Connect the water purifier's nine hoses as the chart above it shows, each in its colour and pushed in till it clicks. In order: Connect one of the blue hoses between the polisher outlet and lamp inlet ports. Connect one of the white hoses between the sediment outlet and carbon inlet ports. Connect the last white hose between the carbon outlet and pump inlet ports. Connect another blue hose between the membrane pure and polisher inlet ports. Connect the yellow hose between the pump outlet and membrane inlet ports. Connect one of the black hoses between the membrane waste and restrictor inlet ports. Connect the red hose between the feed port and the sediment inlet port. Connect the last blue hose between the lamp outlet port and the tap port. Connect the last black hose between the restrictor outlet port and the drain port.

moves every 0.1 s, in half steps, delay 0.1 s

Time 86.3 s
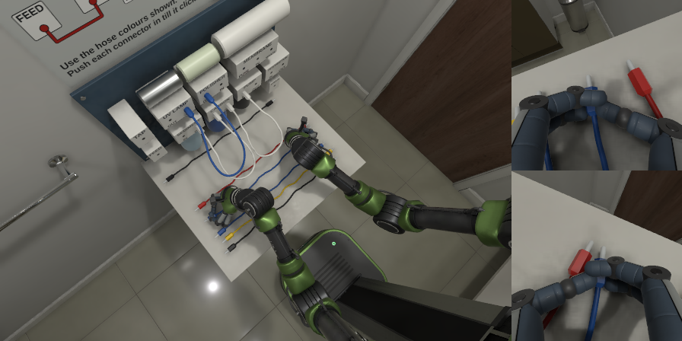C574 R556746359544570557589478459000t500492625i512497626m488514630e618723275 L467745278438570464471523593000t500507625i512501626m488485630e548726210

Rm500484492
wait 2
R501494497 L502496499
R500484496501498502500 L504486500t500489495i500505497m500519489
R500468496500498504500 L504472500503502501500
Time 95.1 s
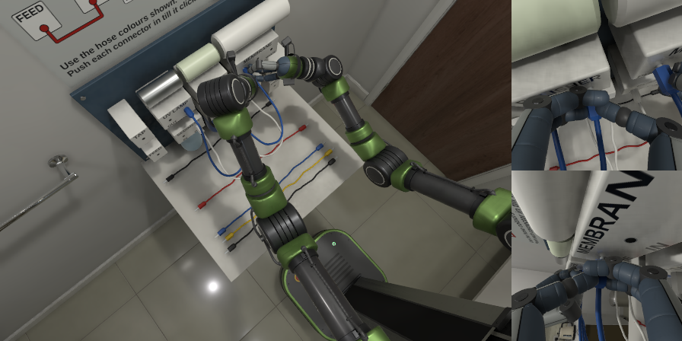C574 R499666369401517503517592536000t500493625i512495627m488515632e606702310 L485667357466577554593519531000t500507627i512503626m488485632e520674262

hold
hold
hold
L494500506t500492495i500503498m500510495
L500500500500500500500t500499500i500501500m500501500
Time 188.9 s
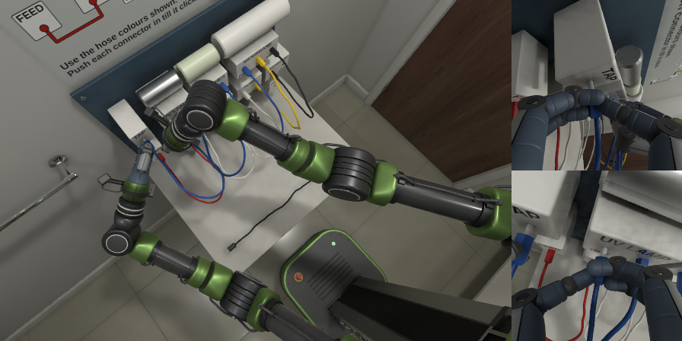C574 R452667326467581548551472582000t500490630i512499628m488514631e557647287 L436666314510512599544410507000t500509630i512499628m488485631e498697219

Rt500509496i500497498m500483489 Lt500492495i500503498m500516489
Rt500511494i500496497m500482488 Lt500490494i500504497m500517488
Rt500512493i500495497m500481487 Lt500488493i500505497m500518488
Rt500514491i500494495m500480485 L501498502t500487492i500506496m500519486
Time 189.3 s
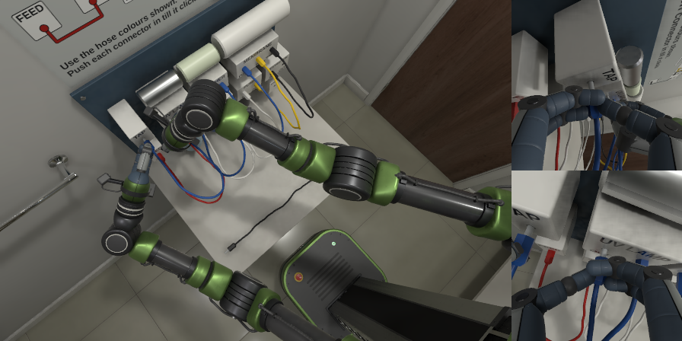C574 R452667326467581548551472582000t500490630i512499627m488514631e557646287 L436666314510512599544410507000t500509629i512499627m488485631e497696220

Rt500515490i500493495m500478485 Lt500486491i500507496m500521485
Li500506496
Rt500514491 Li500506496
R503498501m500478484
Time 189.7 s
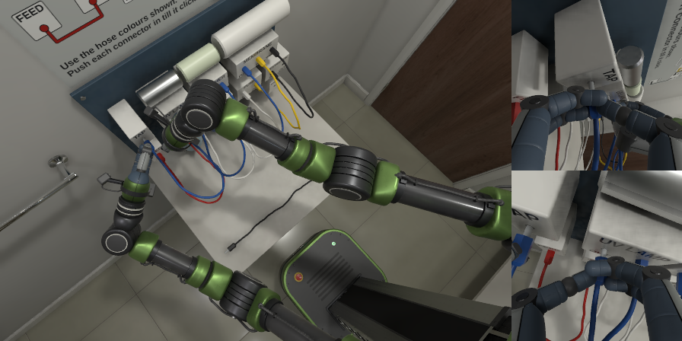C574 R452667326467581548551472582000t500491629i512497627m488514631e557646287 L436666314510513599543410507000t500508628i512501626m488485631e497696220

R501498502 L501498502
R500498504 L499498505501498502500
R498498508 L496498509501496502500
R496500512503500501500 L496498512
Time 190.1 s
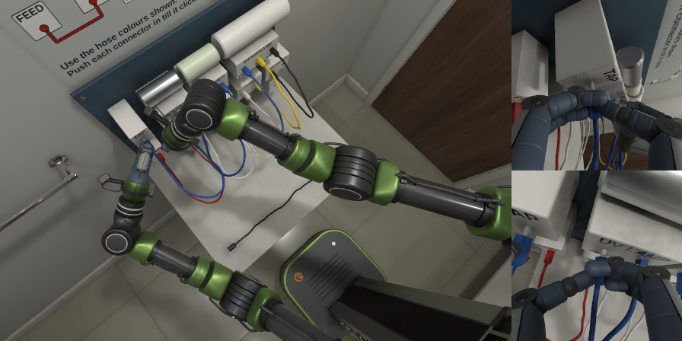C574 R452667326467581548551472582000t500492628i512497627m488514631e557645288 L436666314510512599544410507000t500508628i512502626m488485631e497696220

R493500516 L494500513500496500500
R491502517502498503500t500513493 L493500516500494500500
R492502519502498503500 L492500514501492502500
R491498517503498505500 L492500514501490502500t500487493m500522484
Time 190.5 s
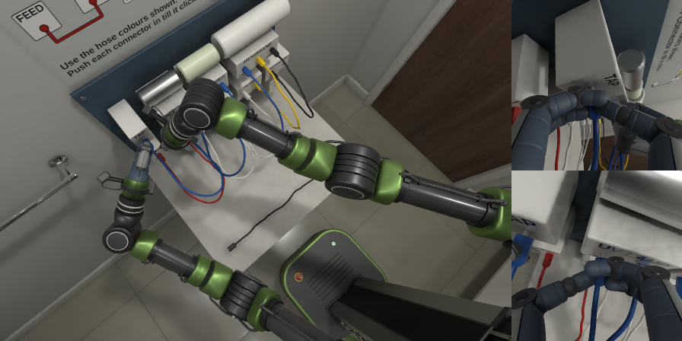C574 R451667327467581549551472581000t500492628i512497626m488514631e557642288 L435666315508512599544410507000t500508628i512502626m488485631e497696220

R491498520505500504500 L489500516501490502500
R487498522t500516487m500481490 L488500519501490502500
R488500523 L488500519t500487494m500521485
R490500522502498503500 Lt500484487m500518491
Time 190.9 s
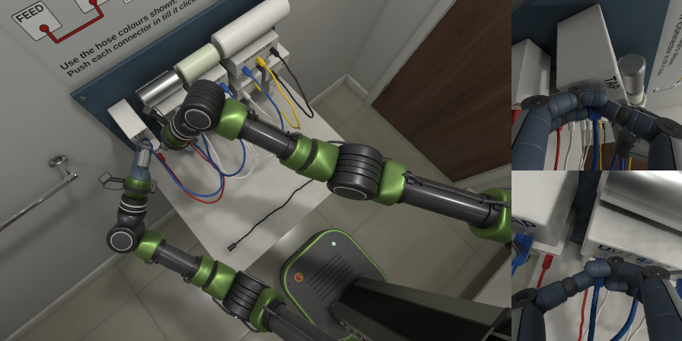C574 R451667328466579550551471581000t500492628i512497626m488515631e557641288 L434666316502512599544411510000t500508628i512502626m488485631e499697220

hold
hold
R497496514501500502500 L493502511
L493502511
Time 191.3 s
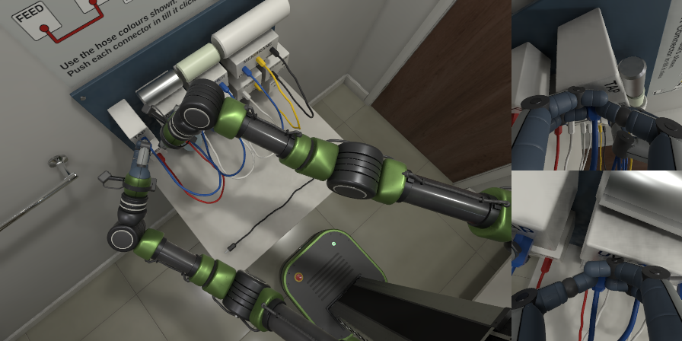C574 R450668329465579550551471581000t500493627i512496626m488515632e557641288 L434666317501512599544411510000t500507627i512502626m488484631e499697221

hold
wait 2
R500498507500500500500t500509495i500497499m500489495
R504498500t500501500i500499500m500499500
R506498499504500502500t500499500i500501500m500501500
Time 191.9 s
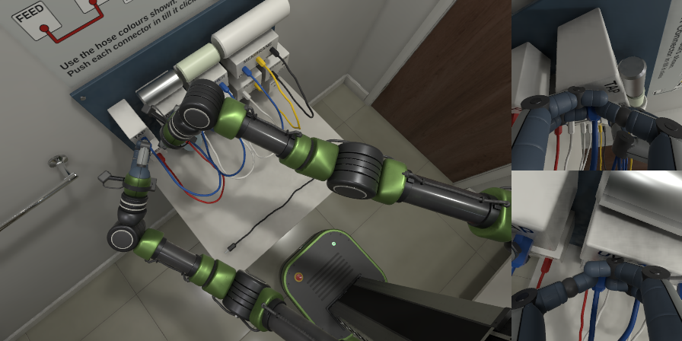C574 R450668329465579550551471581000t500493627i512497626m488515632e557641288 L434666317501512599544411510000t500507627i512502626m488484631e499697221

R510500497508502505500t500497500i500503500m500503500
R512502493513502511500t500496499i500504499m500504499
R514504489515504514500t500495500i500510501m500505499
R514506489516504516500t500495501i500514503m500501499
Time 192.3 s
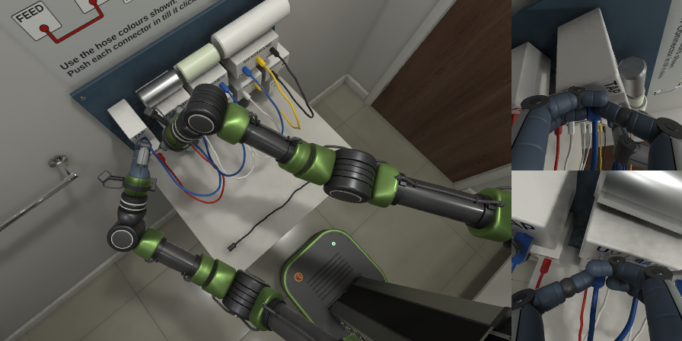C574 R451667328463575554553469579001t500490627i512499626m488517632e558650287 L434666317501512599544411510000t500507626i512502625m488484631e499697221

R513504490515504514500t500496502i500513504m500497499
R512504493513502511500t500497502i500509503
R510502497510502508500i500505502
Ri500503501
